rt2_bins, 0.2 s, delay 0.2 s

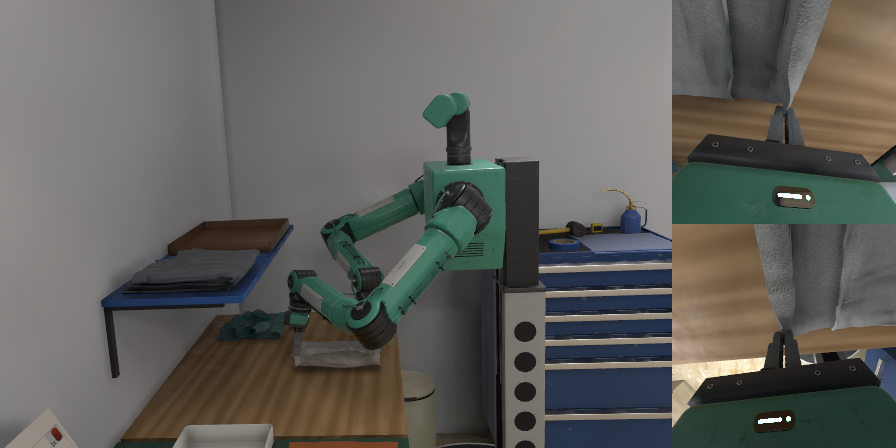R 338 168 69, 0 10 -99, -1 -99 -10, 4. L 559 156 68, 14 8 -99, 0 100 8, 4. Base. Camera 307 1869 753, 7 -98 -18, -100 -6 -5

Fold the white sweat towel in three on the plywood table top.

0 128 108 134 144 128 128 255 128 109 134 141 128 128 255 128 128 128
